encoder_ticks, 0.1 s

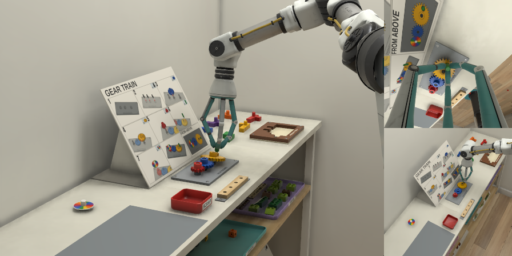R joints 37 107 -60 86 118 -64 -171, 308 -739 60, 9 15 -98, -84 54 1, 9, tips 0 -12 198, 10 5 199, -8 4 199. Torso joints 311. Base. Camera 521 1067 611, -7 -96 -26, -100 7 0
2464,3262,1368,3032,3389,1319,97,9,0,-12,198,10,5,199,-8,4,199,311,0,0,2048

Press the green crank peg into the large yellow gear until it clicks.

2595,3235,1277,3011,3365,1282,86,0,0,-5,196,0,-1,195,1,-1,196,311,0,0,2048
